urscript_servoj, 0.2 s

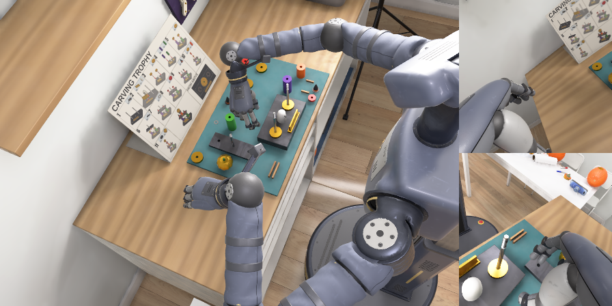R joints 64 27 -68 62 104 -93 -74, 525 -140 929, -25 -9 -97, -33 94 0, 53, tips 15 12 124, 24 79 126, 6 81 125, -10 41 66, -22 39 60. L joints 73 63 -49 133 68 -98 60, 447 240 1162, 0 0 -100, -100 0 0, 96, tips 15 12 123, 21 -106 124, 4 -106 125, -13 -107 122, -28 -104 102. Torso joints 762. Base. Camera 151 502 2114, 30 -36 -88, -90 -41 -13
servoj([1.1171, 0.4719, -1.1805, 1.0747, 1.8207, -1.6217, -1.2841]) # right
rq_move(114) # right
set_thumb([0.015, 0.012, 0.124]) # right
set_index([0.024, 0.079, 0.126]) # right
set_middle([0.006, 0.081, 0.125]) # right
set_ring([-0.010, 0.041, 0.066]) # right
set_little([-0.022, 0.039, 0.060]) # right
servoj([1.2698, 1.1026, -0.8472, 2.3294, 1.1845, -1.7103, 1.0509]) # left
rq_move(0) # left
set_thumb([0.015, 0.012, 0.123]) # left
set_index([0.021, -0.106, 0.124]) # left
set_middle([0.004, -0.106, 0.125]) # left
set_ring([-0.013, -0.107, 0.122]) # left
set_little([-0.028, -0.104, 0.102]) # left
set_torso([0.762])
set_base([0.000, 0.000, 0.0000])

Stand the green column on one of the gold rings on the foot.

servoj([1.1295, 0.4522, -1.1555, 1.0156, 1.8019, -1.5729, -1.2912]) # right
rq_move(136) # right
set_thumb([0.015, 0.015, 0.124]) # right
set_index([0.024, 0.075, 0.126]) # right
set_middle([0.006, 0.076, 0.125]) # right
set_little([-0.021, 0.039, 0.059]) # right
set_base([0.000, 0.000, -0.0003])
